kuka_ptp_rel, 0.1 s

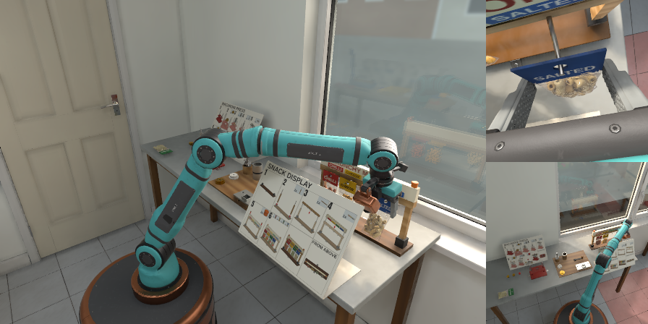R joints 35 26 65 13 80 125, 816 -469 170, 25 9 -96, 32 -95 0, 73. Base. Camera 98 -1203 779, 27 87 -42, 95 -31 -2

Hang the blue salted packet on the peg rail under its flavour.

PTP_REL {A1 0.21, A2 -0.23, A3 0.70, A4 1.37, A5 -1.20, A6 -0.62}
GRIP(65.9)
